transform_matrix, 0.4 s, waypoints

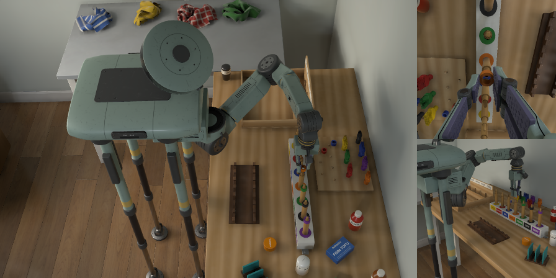R 578 -126 191, 0 0 -100, -100 -3 0, 21. Base. Camera 363 -1213 1680, -8 63 -77, 100 3 -7
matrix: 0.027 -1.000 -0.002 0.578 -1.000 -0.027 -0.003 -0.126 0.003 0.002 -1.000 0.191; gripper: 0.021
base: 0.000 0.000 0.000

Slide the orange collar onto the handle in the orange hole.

matrix: 0.028 -1.000 -0.004 0.578 -1.000 -0.028 -0.005 -0.125 0.005 0.004 -1.000 0.182; gripper: 0.012
base: 0.001 -0.001 0.000
